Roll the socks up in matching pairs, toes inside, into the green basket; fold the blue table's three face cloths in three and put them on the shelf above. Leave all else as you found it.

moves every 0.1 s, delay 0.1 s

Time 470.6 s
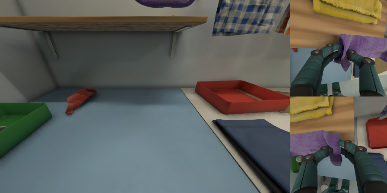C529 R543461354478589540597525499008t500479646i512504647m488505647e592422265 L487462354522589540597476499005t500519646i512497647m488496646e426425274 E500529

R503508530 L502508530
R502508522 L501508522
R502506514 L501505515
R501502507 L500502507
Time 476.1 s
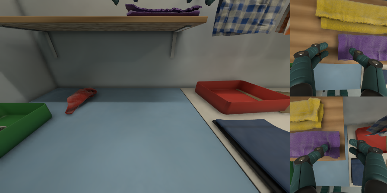C529 R549464365494590542600508499052t500464646i512534647m488534647e580425272 L483465366506590542600493499052t500535645i512466647m488466647e442430278 E500529

R500499496500501500500 L498500498
R500498493 L497500497500500501500
R499497488500503499500 L495501495500500503500
R498497485500504499500e506488490 L494502493500500504500
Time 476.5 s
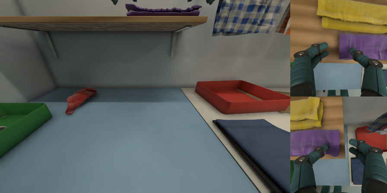C529 R549464362495591542600507497052t500464646i512534647m488534647e582423270 L482465364504591542600496499052t500535645i512466647m488466647e440429278 E500529

R498497484500504500500e507487489 L494504493500500504500
R498497483499504500500 L495505494500500505500e496494497
R499499483499505500500 L497510496499500505500
R499497483499505501500 L500508497500500504500
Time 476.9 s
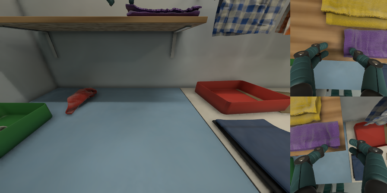C529 R548463356498591542599507491052t500464646i512534647m488534647e584419267 L480467362499591542600502499052t500535645i512466647m488466647e438427277 E500529

R499499483499505501500 L500510498500500503500
R498500483499505501500 L499511499
R498500483498505501500 L499511500
R498500483498506501500 L500509500
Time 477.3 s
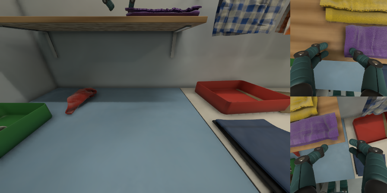C529 R547462347500591540598508482052t500464646i512534647m488534647e588415261 L479472361496591542600505499052t500535645i512466647m488466647e437428277 E500529

R498501484498506501500 L500506500
R499501484497506502500 L500504500
R499502485496506502500 L500503500
R498503486496506502500 L501501500
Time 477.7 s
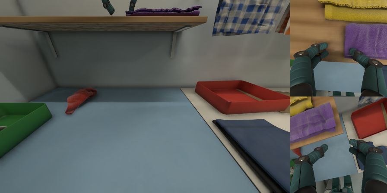C529 R547463340501593537596509473052t500464646i512534647m488534647e590414259 L479474361496591542600505499052t500535645i512466647m488466647e436428278 E500529

R498502486496505502500 L500499500
R499502487496505502500 L500496500
R499502488496506502500 L500491499
R499503488496506502500 L501488499
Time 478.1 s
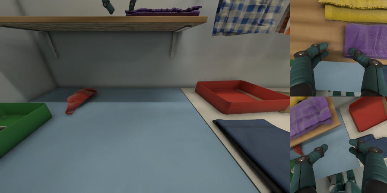C529 R546464334501595531593510464052t500464646i512534647m488534647e591413257 L479472361496591542600505499052t500535645i512466647m488466647e437428277 E500529

R499504489497505502500 L500485497
R499504491497504501500 L500485496
R499503494497503501500 L500485494
R499501496498502501500 L500487493
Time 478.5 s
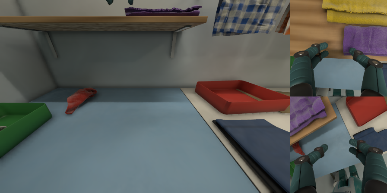C529 R545465330501596527590511458052t500464646i512534647m488534647e592413257 L480466359496591542600505499052t500535645i512466647m488466647e437425276 E500529

R500501498e499498499 L500491496
Re498496497 L500497499
hold
L500500500
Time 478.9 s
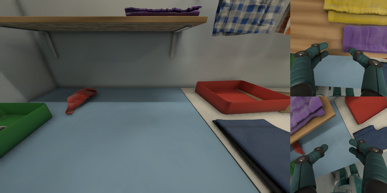C529 R545466329501597526590511457052t500464646i512534647m488534647e591412256 L479463358496591542600505499052t500535645i512466647m488466647e437424275 E500529

Rt500504500i500495500m500496500 L499502499t500496500i500504500m500504500
R500502498499502501500t500505500m500495500 L496501492499498500500t500495500i500505500m500505500
R500503494497505501500t500505500i500495500m500495500 L492499483499495499500t500495500i500505500m500505500
R499506490495508502500i500497499m500498499 L485500472498492497500t500499500i500501500m500501500
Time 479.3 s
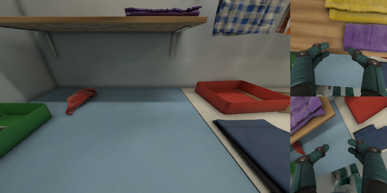C529 R545466329501597525589511455045t500468646i512530647m488531647e591412256 L478464356495591541600505501045t500532645i512469647m488470647e435423275 E500529

R498510488494510504500t500506499i500495499m500495499 L479502464498489496500t500496499i500503499m500503499
R498513487493512505500t500502500i500498500m500499500 L475504461497487496500t500498500i500503500m500502500
R498514487492513506500i500501500 L474506463496485496500t500497500m500503500e467489481
R498516489491513506500 L472508470495484495500t500494499i500505499m500505499
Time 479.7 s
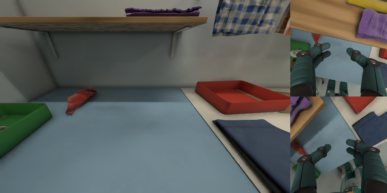C529 R544471323498599516580511441038t500472645i512526646m488528646e592413256 L469465341493592538598500518039t500528645i512472646m488472646e421418268 E500529

R499518491491512507500t500499500 L470511478495484495500t500500501i500501500m500501500
R498519492492512508500 L469518484496484495500t500502500i500499500m500499500
R497520493493512508500 L469526488496484494500
R497520495493511508500 L470533491496485495500t500501500
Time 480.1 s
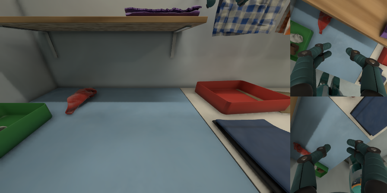C529 R543480319488599503564510424040t500471645i512528646m488528646e596417258 L454473331493595529589493545037t500528645i512473646m488474646e405419261 E500529

R497520496494510509500 L471536492496486495500
R498520496494509509500 L473538494497487495500e481512495
R497519496494509509500 L474539495497486496500
R497520497495510509500 L475539496497486496500
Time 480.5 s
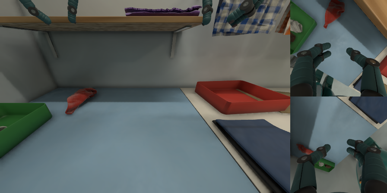C529 R541488317474597497551510414040t500471645i512528646m488528646e600422259 L442490327494597523577490563038t500528645i512473646m488473646e396424259 E500529

R497521497495509510500 L476540498498487496500
R496522496494509511500 L476541501499486495500
R496523497494510512500e512514500 L476541503499485495500
R495524497495511512500 L477541506499485495500
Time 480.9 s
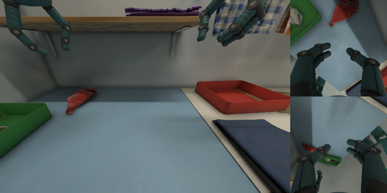C529 R539498315459591494536510407040t500471645i512528646m488528646e605428259 L432508327496598519561487578038t500528645i512473646m488473646e389432258 E500529

R495524497496511513500 L479540509500486495500e494516504
R495524497496510513500 L480541511501486496500e497516506
R495525498496509513500 L483542511500486496500e499518508
R494524498497509513500 L485542512499487496500e502520511
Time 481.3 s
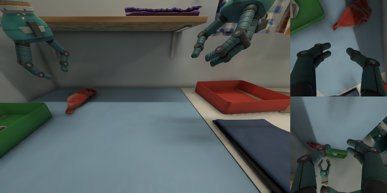C529 R537508315441581496519509402040t500471645i512528646m488528646e611436259 L423525332499598519542484589038t500528645i512473646m488473646e388440261 E500529

R494524497497509513500 L488543512499488497500
R494522497497508511500 L491542511498489498500
R495518498498506509500 L494537510498491498500
R496513499499505507500 L496528508498493499500
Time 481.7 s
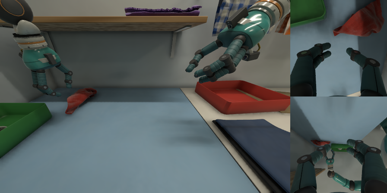C529 R534516314430571500507507400040t500471645i512528646m488528646e615443259 L419541336499599516527485595038t500528645i512473646m488473646e390447266 E500529

R497509500499504505500 L497519505499495499500
L499509502
R499502499500500501500
hold
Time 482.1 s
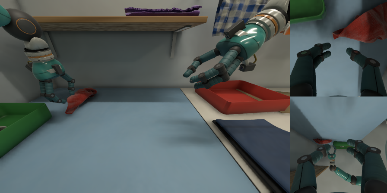C529 R533519314426567503502507400040t500471645i512528646m488528646e617448258 L418549338500599514521486597038t500528645i512473646m488473646e392454269 E500529

hold
L500500500499497500500t500497500i500504500m500503500
L499500499499493498500i500502500m500502500
L498500498500489497500i500502500m500502500
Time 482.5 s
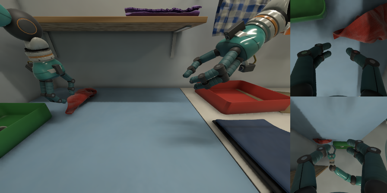C529 R533519314425567503502507400040t500471645i512528646m488528646e617448258 L418548337500599514517487598034t500526645i512475646m488475646e392454270 E500529

L497500498500486496500t500498500i500501500m500501500
L498501498500484495500t500495498i500504499m500504499
L498501498500483495500t500499500i500501500m500501500
L497501498500483495500t500501501
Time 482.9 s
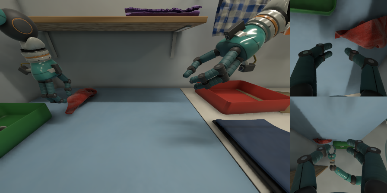C529 R533519314425567503502507400040t500471645i512528646m488528646e617448258 L417549337503599514493486599028t500522644i512477646m488477646e390454268 E500529

L497501498500484495500t500502501m500499501
L498502498501484495500
L498502498501483496500e498496497
L497502498502483496500
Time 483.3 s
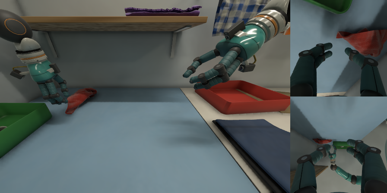C529 R533519314425567503502507400040t500471645i512528646m488528646e617448258 L416549336506599516471487595031t500524645i512477646m488476647e389454267 E500529

L498501499503484496500
L498502499503484496500
L498502500503484496500
L497503500503484496500
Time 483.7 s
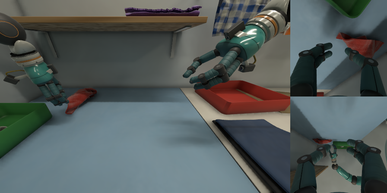C529 R533520314425567503502507400040t500471645i512528646m488528646e617448258 L415550335507597522447486584031t500524645i512477646m488476647e387452265 E500529

L498503500503484496500
L498503500503484497500
L498503500504484497500e502493500
L499503499504483497500
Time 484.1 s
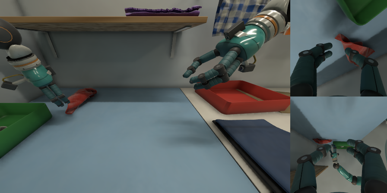C529 R533520314425567503502507400040t500471645i512528646m488528646e617448258 L414552336506596529426485565031t500524645i512477646m488476647e387450264 E500529

L499503499504483497500e499499499
L499504500504484497500
R500500500 L498505500504484497500e497504498
L499504500504483497500e496506498
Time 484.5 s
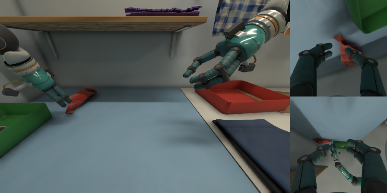C529 R533519314425567503502507400040t500471645i512528646m488528646e617448258 L414553336502593536411485544031t500524645i512477646m488476647e386450264 E500529

L500504500504483497500e495509498
L500506500504483498500
L499505502504483498500
L500506503504483498500
